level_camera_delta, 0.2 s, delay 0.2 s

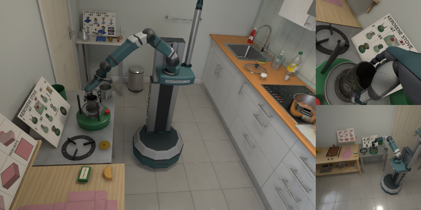R -353 874 1143, 0 100 0, -81 0 -59, 57, tips 15 -2 124, 15 98 126, 7 44 65. Base. Camera 1070, 6 61 79, 99 -10 0

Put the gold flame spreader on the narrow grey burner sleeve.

R500490500500500500501t500499500i500498500m500500508 B500500500
